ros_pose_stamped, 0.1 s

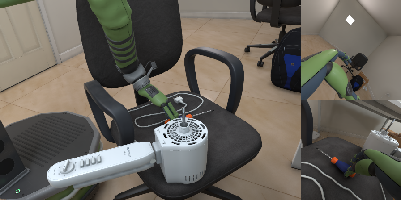R 206 -621 458, 19 -12 -97, -43 -90 3, 24, tips 27 47 145, 24 87 145, 6 85 146. L 533 -87 1014, 38 -88 -27, -92 -36 -12, 118, tips 15 27 141, 23 -110 144, 6 -110 144. Camera -432 -980 987, 72 47 -52, 50 -86 -10
right_pose: {position: {x: 0.2060, y: -0.6207, z: 0.4580}, orientation: {x: 0.970, y: -0.216, z: 0.107, w: 0.038}}
right_gripper: {position: 0.0243}
right_thumb: {thumb_x: 0.0271, thumb_y: 0.0469, thumb_z: 0.1451}
right_index: {index_x: 0.0238, index_y: 0.0874, index_z: 0.1453}
right_middle: {middle_x: 0.0058, middle_y: 0.0848, middle_z: 0.1462}
left_pose: {position: {x: 0.5329, y: -0.0868, z: 1.0139}, orientation: {x: 0.638, y: -0.478, z: 0.524, w: 0.301}}
left_gripper: {position: 0.1181}
left_thumb: {thumb_x: 0.0151, thumb_y: 0.0275, thumb_z: 0.1409}
left_index: {index_x: 0.0232, index_y: -0.1102, index_z: 0.1438}
left_middle: {middle_x: 0.0061, middle_y: -0.1103, middle_z: 0.1437}

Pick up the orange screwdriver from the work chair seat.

right_pose: {position: {x: 0.2055, y: -0.6220, z: 0.5141}, orientation: {x: 0.972, y: -0.210, z: 0.099, w: 0.033}}
right_gripper: {position: 0.0094}
right_thumb: {thumb_x: 0.0271, thumb_y: 0.0846, thumb_z: 0.1319}
right_index: {index_x: 0.0231, index_y: 0.0654, index_z: 0.1426}
right_middle: {middle_x: 0.0060, middle_y: 0.0676, middle_z: 0.1427}
left_pose: {position: {x: 0.5328, y: -0.0867, z: 1.0140}, orientation: {x: 0.638, y: -0.478, z: 0.524, w: 0.301}}
